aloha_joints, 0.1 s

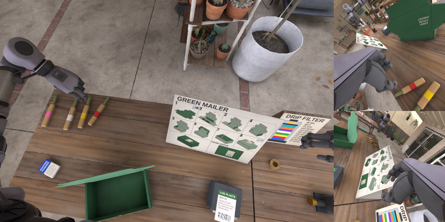R joints 2 74 91 -64 78 109, 406 -400 321, 2 14 -99, 35 93 14, 43, tips 15 18 124, 23 76 125, 5 76 125, -11 40 66, -27 38 59. L joints 12 60 74 -86 106 74, 377 470 225, 0 0 -100, 15 99 0, 39, tips 15 -19 124, 23 -74 125, 5 -74 125, -11 -40 66, -27 -37 60. Torso joints 684. Base. Camera 213 17 811, 34 11 -93, 31 -95 0
[0.201, 1.048, 1.285, -1.510, 1.850, 1.284, 0.41, 0.015, -0.019, 0.124, 0.023, -0.074, 0.125, 0.005, -0.074, 0.125, -0.011, -0.040, 0.066, -0.027, -0.037, 0.060, 0.042, 1.285, 1.596, -1.109, 1.362, 1.905, 0.45, 0.015, 0.018, 0.124, 0.023, 0.076, 0.125, 0.005, 0.076, 0.125, -0.011, 0.040, 0.066, -0.027, 0.038, 0.059, 0.684, 0.000, 0.000, 0.000]

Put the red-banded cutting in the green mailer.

[0.199, 1.049, 1.286, -1.507, 1.847, 1.283, 0.41, 0.015, -0.020, 0.124, 0.023, -0.073, 0.125, 0.005, -0.073, 0.125, -0.011, -0.040, 0.067, -0.027, -0.037, 0.059, 0.041, 1.287, 1.597, -1.108, 1.360, 1.905, 0.45, 0.015, 0.018, 0.124, 0.023, 0.075, 0.125, 0.005, 0.076, 0.125, -0.011, 0.040, 0.066, -0.027, 0.038, 0.059, 0.684, -0.001, 0.000, 0.001]
